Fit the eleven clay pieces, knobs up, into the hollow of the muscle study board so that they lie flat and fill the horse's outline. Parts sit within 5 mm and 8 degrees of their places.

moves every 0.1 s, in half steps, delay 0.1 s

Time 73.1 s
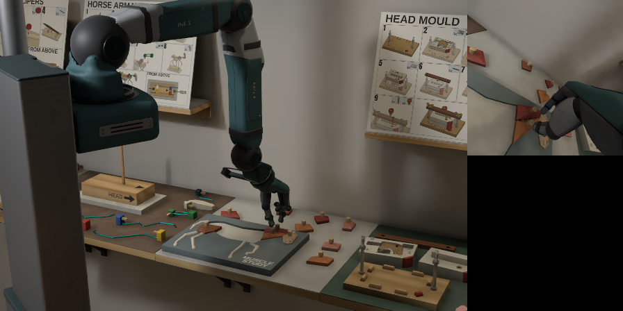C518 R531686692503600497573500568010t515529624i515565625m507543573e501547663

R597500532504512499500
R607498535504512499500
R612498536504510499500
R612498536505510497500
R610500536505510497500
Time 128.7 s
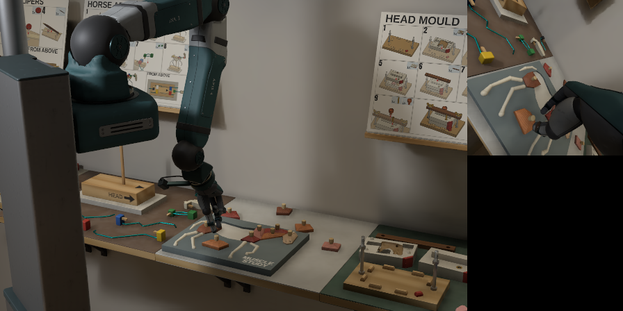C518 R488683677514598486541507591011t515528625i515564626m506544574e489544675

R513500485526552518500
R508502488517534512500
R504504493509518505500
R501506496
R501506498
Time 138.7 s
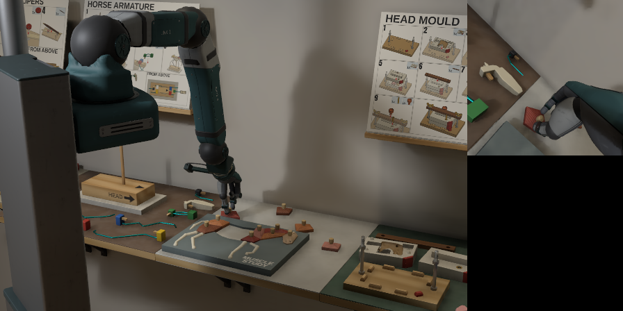C518 R497695735500600500547500588010t515529624i515565626m506544574e475558685

Rt500505500i500494500
hold
R500502500t500505500i500494500
Rt500502499i500496499
Rt501504499i501495499m500500498
Rm500500497
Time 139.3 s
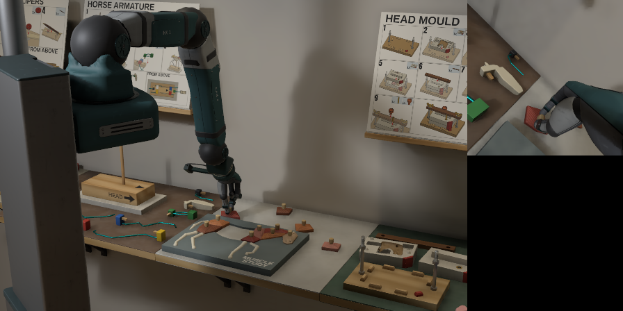C518 R497695735500600500547500588002t515534624i516558626m506544574e475558685

Rt500504499m500500497
Rm500500497
Rt500504499m500500497
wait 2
R500492500
R501482498
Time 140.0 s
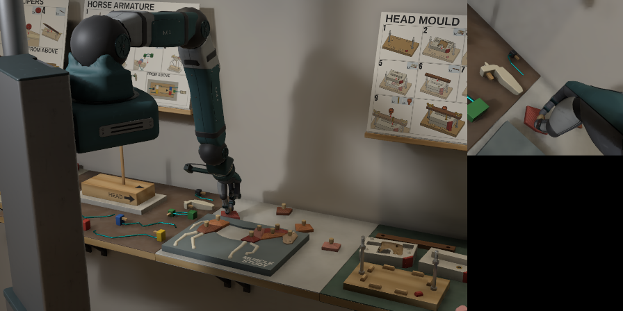C518 R497695735500600500547500588002t515534624i516558626m507544569e475558685

R500464492500502500500
R500448481501506502500
R497442455500514508500
R493450427500522513500
R493470401499530516500
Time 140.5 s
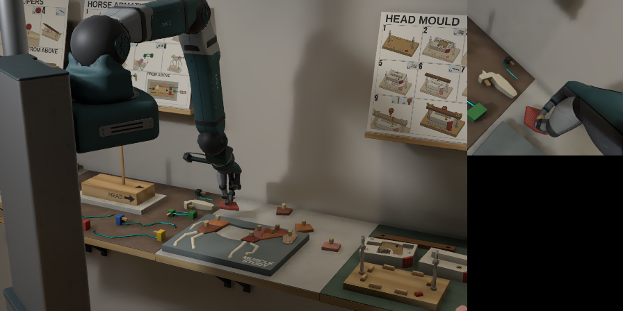C518 R496684729497600501553501585002t515534624i516558626m507544569e477544683

R491488386500536519500
R491500380500538519500
R489502378500540519500
R489502378501542517500
R491502380503544518500
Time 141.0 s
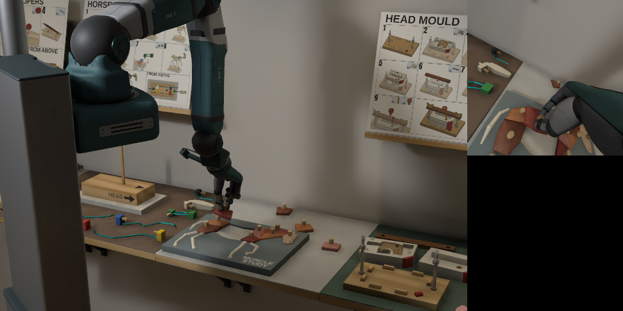C518 R493681703483598505574509566002t515534624i516558626m507544569e483539678

R492510391502542515500
R493520406500536513500
R495530436500524508500
R498534466501514504500
R500528485
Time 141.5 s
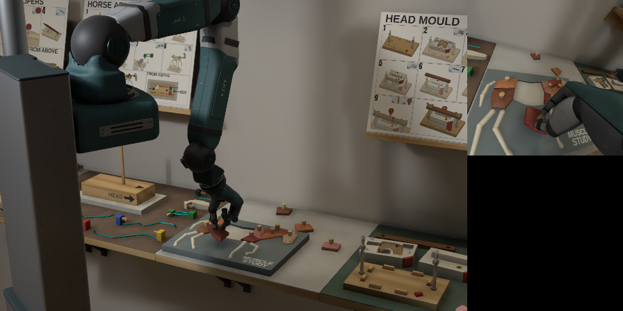C518 R490686677474595514590519538002t515534624i516558626m507544569e494546670

R501516496
R500508500
R498504501
R495504503500498500500
R494504505
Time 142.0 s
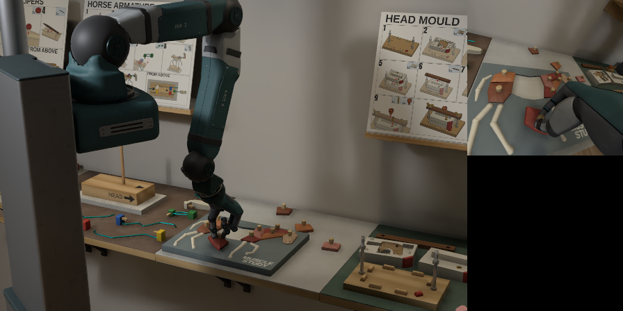C518 R490689677474595515591519537002t515534624i516558626m507544569e494549670

R495504503500496500500
R495504503t501503499i500497499
Rt500501500i500499500
R498502501t500499500i500501500
Rt500497500i500504500
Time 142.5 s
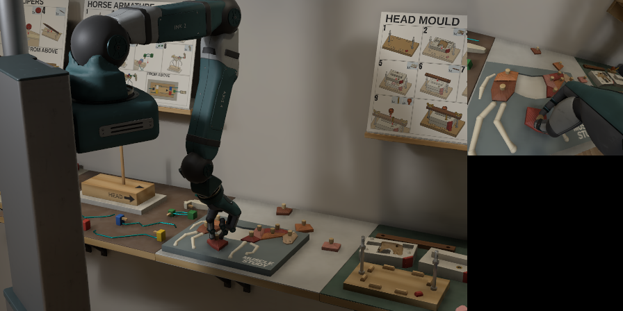C518 R489690677474595515590519539003t515533625i516558626m507544569e493550671

R499498502t500496500i499506500
R499492502t500495500i499507500m500500502
R500484500t500498500i499504500
R501470498498498499500m500500502
R501462498499492496500m500500502
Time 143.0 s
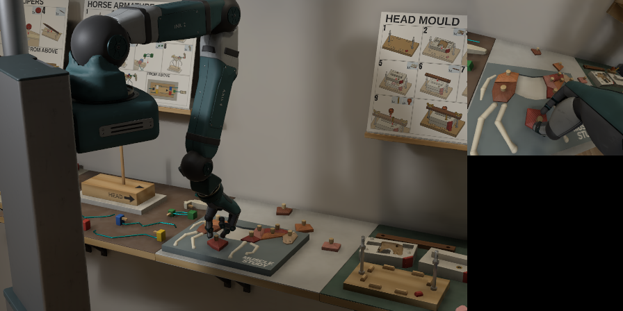C518 R489688677474595514590519539011t515528624i515565626m507544570e493547671

R501470496496476486500m500500502
R499484496493462475500m500500502
R500492494492452466500m500500502
R500498494490450464500
R500502494492462472500
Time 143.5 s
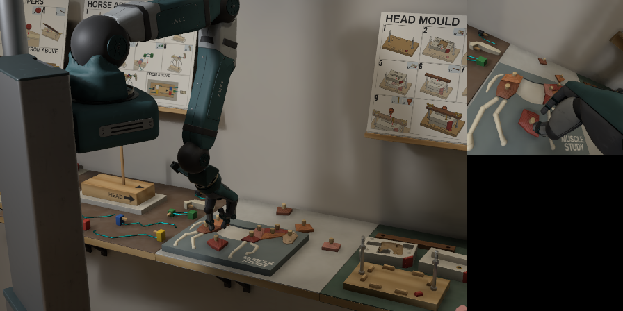C518 R490682676490599504577505563011t515529624i515565626m507544573e493545671

R497504495495478484500
R498504499
R500506500
R500506500500500500500
R500504500
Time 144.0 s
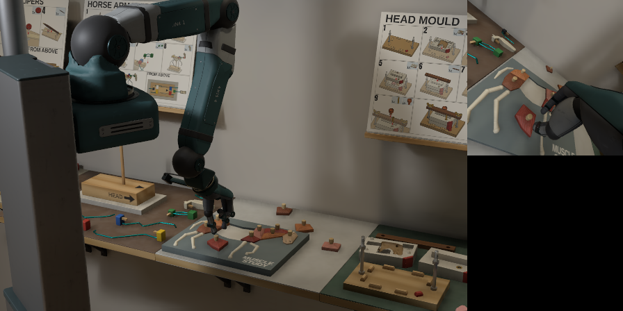C518 R490684675500600500568500573011t515529624i515565626m507544573e493548672

R500502500
hold
hold
hold
R498504508500498500500
R496512513500496500500
